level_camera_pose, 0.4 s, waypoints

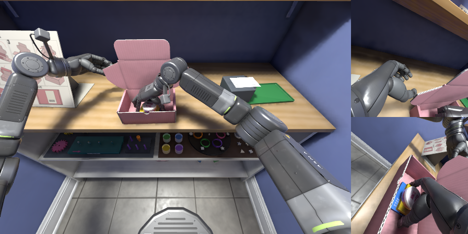R -110 402 395, -1 99 13, -100 -2 7, 96, tips 14 -12 123, 24 105 125, 7 105 125, -10 40 65, -21 39 60. L -269 270 491, 84 52 17, 17 4 -98, 34, tips 15 -23 125, 21 -72 125, 4 -72 125, -12 -72 122, -27 -74 109. Base. Head 0 40. Camera 1267, 0 75 66, 100 0 0
R472601349499599513400498507096t500500500i500500500m500500500r500500500l500500500 L433567373584552517517504402034t500500500i500500500m500500500r500500500l500500500 B500500500 E500500

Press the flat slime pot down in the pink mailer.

R473602348500599512400500507096i500502499m499502501r500500501 L440567363589544496492505400048t500511500i500493500m500493500r500493500l500493500
